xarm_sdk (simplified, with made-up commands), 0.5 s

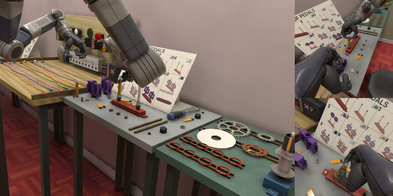R 466 55 105, 1 28 -96, 99 11 4, 3, tips 18 33 107, 18 57 109, 7 45 62, -10 43 56, -22 41 51. L 364 265 186, -31 -34 -89, -73 69 -1, 16, tips 17 -25 106, 17 -69 107, 6 -43 74, -10 -40 66, -21 -39 60. Base. Camera -260 -757 390, 72 63 -30, 68 -73 9
right.set_servo_cartesian([466.1, 54.5, 105.1, 177.5, -15.8, 97.0])
right.set_gripper_position(26)
right.move_thumb(17.9, 33.4, 106.6)
right.move_index(18.4, 57.5, 108.5)
right.move_middle(6.5, 45.3, 62.4)
right.move_ring(-10.3, 43.0, 56.2)
right.move_little(-21.8, 41.4, 50.7)
left.set_servo_cartesian([364.2, 264.9, 186.1, -179.5, -27.4, -133.5])
left.set_gripper_position(146)
left.move_thumb(16.8, -24.6, 106.0)
left.move_index(17.0, -68.9, 107.5)
left.move_middle(6.2, -43.4, 74.1)
left.move_ring(-9.9, -40.5, 66.2)
left.move_little(-21.2, -39.0, 59.7)
base.move(0.0, 0.0, 0.0)

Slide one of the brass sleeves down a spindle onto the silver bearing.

right.set_servo_cartesian([465.1, 49.0, 117.1, 177.6, -15.8, 97.0])
right.set_gripper_position(123)
right.move_thumb(17.8, 26.6, 107.8)
right.move_index(17.1, 65.9, 107.8)
right.move_middle(6.5, 44.3, 66.9)
right.move_ring(-10.3, 42.5, 59.2)
right.move_little(-21.3, 39.9, 53.7)
left.set_servo_cartesian([366.7, 262.8, 153.0, -177.7, -17.7, -147.4])
left.set_gripper_position(51)
left.move_thumb(17.3, -29.8, 104.6)
left.move_index(17.8, -63.2, 106.4)
left.move_middle(6.2, -43.4, 73.0)
left.move_ring(-9.9, -40.5, 65.2)
left.move_little(-21.1, -39.0, 58.7)
base.move(0.1, 0.1, 0.0)
